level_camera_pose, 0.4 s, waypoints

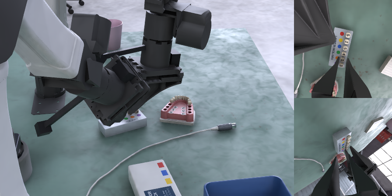R -74 442 755, 37 60 71, -54 -48 69, 26. L -49 461 814, -15 99 -5, -44 -2 90, 18. Camera 1359, -1 48 88, 100 3 0
R482611439537560571446452569026 L488615453485599495456498590018

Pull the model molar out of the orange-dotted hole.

R482611439537560571445452569026 L488616453485599495456498590018
